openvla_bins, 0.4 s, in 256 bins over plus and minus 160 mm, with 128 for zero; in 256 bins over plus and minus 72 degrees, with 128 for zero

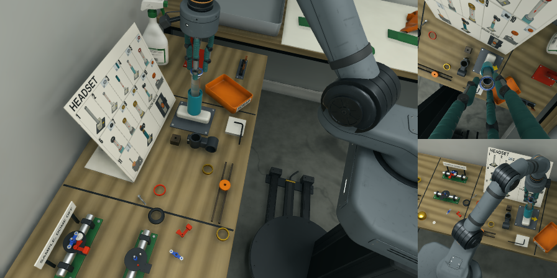R -37 -211 846, -8 59 80, -80 -52 30, 39. Base. Camera 792, 8 -58 -81

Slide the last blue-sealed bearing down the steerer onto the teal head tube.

127 131 131 128 128 128 67 128 128 128
